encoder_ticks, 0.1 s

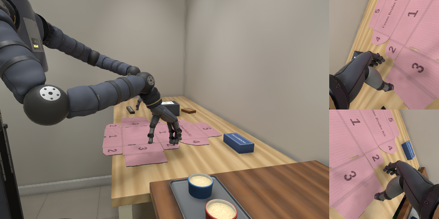R joints 36 31 -46 92 29 -78 16, 556 -202 58, -15 -27 -95, 91 33 -24, 79, tips 15 0 125, 21 94 125, 4 94 125, -12 95 122, -28 96 106. L joints 58 46 -80 92 46 -62 29, 557 250 59, -16 26 -95, -91 32 24, 80, tips 15 0 125, 21 -94 125, 4 -94 125, -12 -95 122, -28 -96 107. Torso joints 816. Base. Camera 410 -903 357, 21 95 -25, 98 -22 0
2452,2405,1522,3093,2377,1160,2225,79,15,0,125,21,94,125,4,94,125,-12,95,122,-28,96,106,2703,2574,1138,3092,2574,1347,2382,80,15,0,125,21,-94,125,4,-94,125,-12,-95,122,-28,-96,107,816,0,0,2048

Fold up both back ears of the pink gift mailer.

2449,2399,1519,3082,2371,1171,2225,79,15,-1,125,21,94,125,4,94,125,-12,95,122,-28,96,106,2695,2568,1137,3082,2566,1357,2383,80,15,1,125,21,-94,125,4,-94,125,-12,-95,122,-28,-96,106,816,0,0,2048
